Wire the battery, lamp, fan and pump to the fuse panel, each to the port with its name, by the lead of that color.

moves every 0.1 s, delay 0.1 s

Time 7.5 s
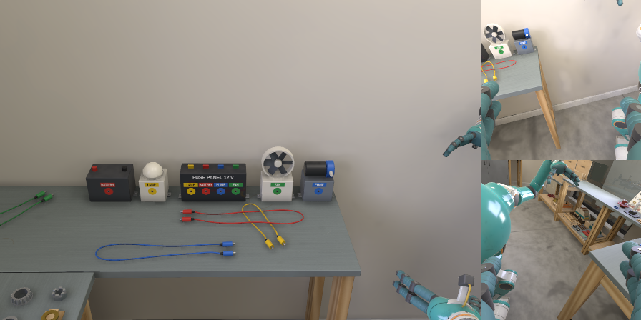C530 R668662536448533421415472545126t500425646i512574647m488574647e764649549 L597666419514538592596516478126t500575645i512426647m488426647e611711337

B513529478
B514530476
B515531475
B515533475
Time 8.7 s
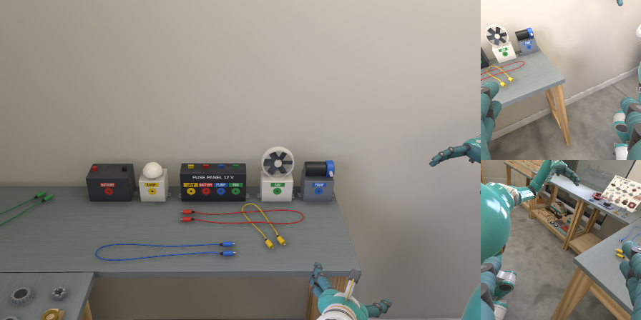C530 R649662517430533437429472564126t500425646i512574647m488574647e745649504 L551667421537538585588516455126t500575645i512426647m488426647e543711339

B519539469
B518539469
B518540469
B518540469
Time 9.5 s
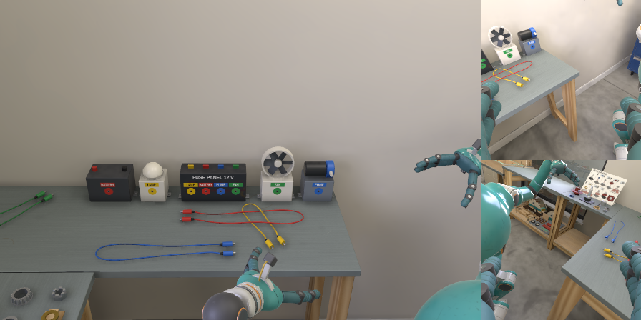C530 R634662507420533450441472576126t500425646i512574647m488574647e728649480 L521667430551538577579516440126t500575645i512426647m488426647e501711349

B516536472
B516535473
B515533474
B515532475
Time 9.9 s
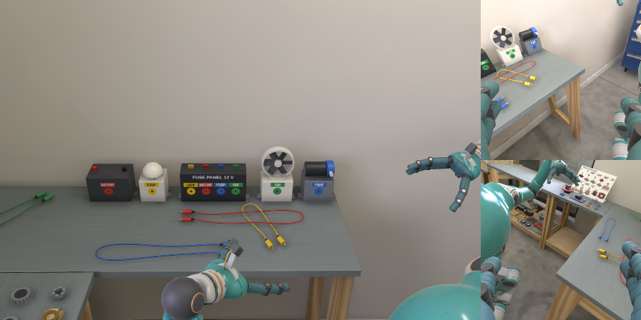C530 R626662503416533457448472581126t500425646i512574647m488574647e717649468 L507666436557538573573516434126t500575645i512426647m488426647e480711357

B514530477
B513529478
B512528479
B512526480
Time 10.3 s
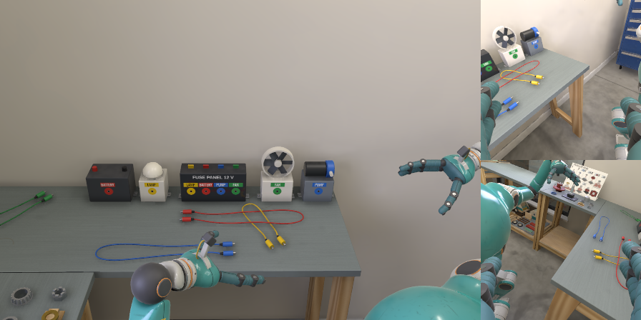C530 R619662501413533463453472584126t500425646i512574647m488574647e707649459 L495667442562538568568516429126t500575645i512426647m488426647e463711366

B511524481
B509521483
B508519485
B508517487
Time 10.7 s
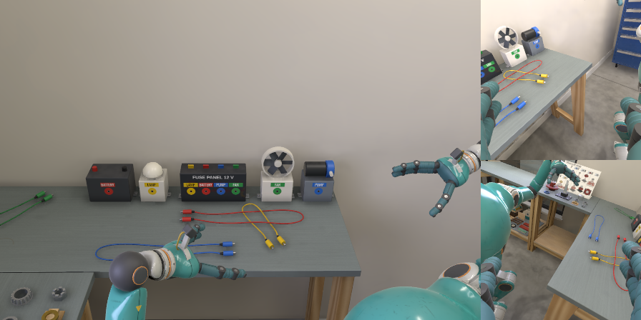C530 R614662499411533468458472586126t500425646i512574647m488574647e699649452 L487667447566538565564516425126t500575645i512426647m488426647e450711373

B507515489
B506513490
B504510492
B503508494
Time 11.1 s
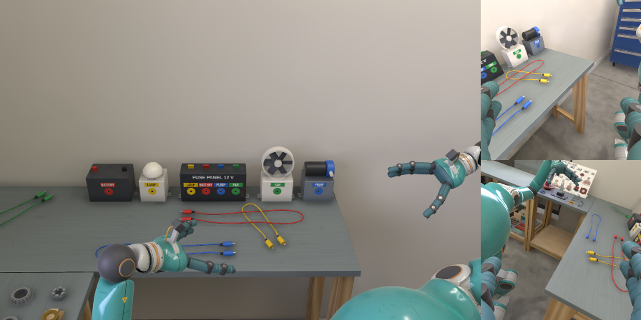C530 R610662498410533471461472588126t500425646i512574647m488574647e693649447 L482667451568538562562516423126t500575645i512426647m488426647e441711379

B502506496
B502503497
hold
B500501500
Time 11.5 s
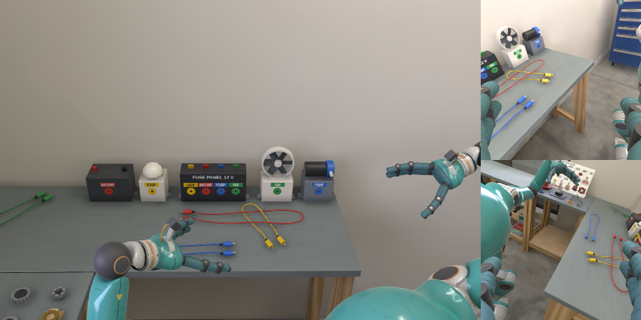C530 R609662498410533472462472588126t500425646i512574647m488574647e692649446 L480667452569538562561516422126t500575645i512426647m488426647e439711380

B500502499
B501502498
B502503498
B502504497
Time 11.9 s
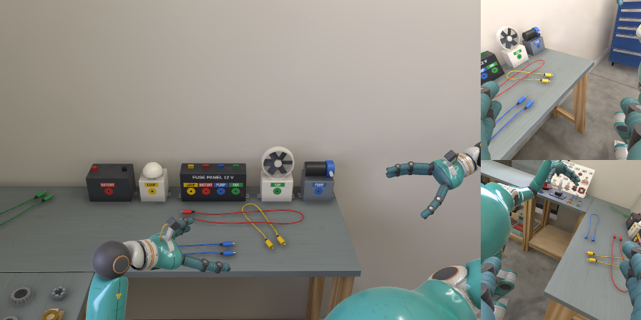C530 R609662497410533472462472588126t500425646i512574647m488574647e691649446 L480667452569538562561516422126t500575645i512426647m488426647e438711381

B502505496
B502506496
B503506495
B503507494
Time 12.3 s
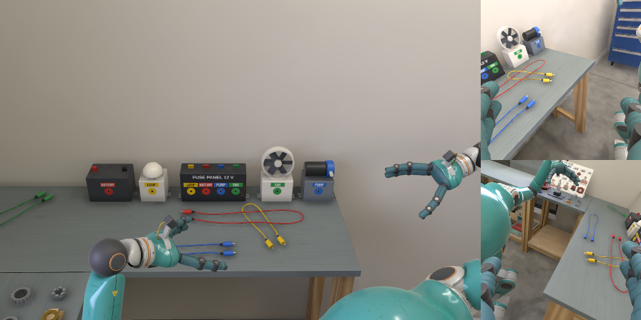C530 R607662497410533473463472589126t500425646i512574647m488574647e689649445 L478666453570538561560516422126t500575645i512426647m488426647e436711382

B503508494
B503508494
B504508494
B504509493
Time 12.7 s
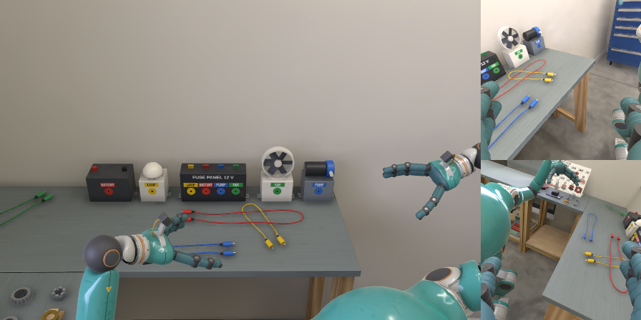C530 R605662497409533475465472590126t500425646i512574647m488574647e686649442 L475666455571538559558516420126t500575645i512426647m488426647e431711386

B504509493
B504509493
B504510493
B504510492
